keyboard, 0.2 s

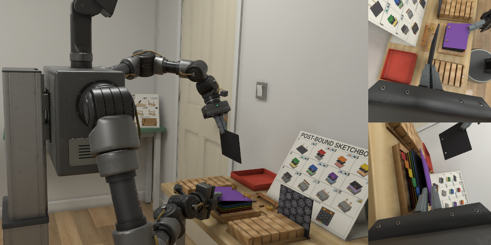R 133 475 1252, 59 14 80, 14 -99 6, 9. L 175 299 1553, 35 85 -39, -90 18 -40, 3. Base. Camera 544, 1 17 99, 100 -3 0

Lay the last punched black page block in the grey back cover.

R> a10 r6 s16 k1 j2 z11 L> a9 f4 s34 i3 l7 x3
